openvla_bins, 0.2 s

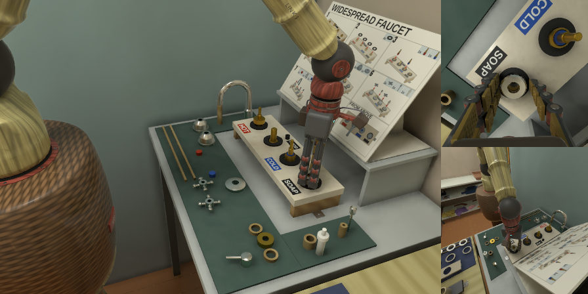R 220 61 843, -1 83 56, 44 -50 75, 48. Camera 599, -1 -84 -55

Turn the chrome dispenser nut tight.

128 128 128 129 87 99 68
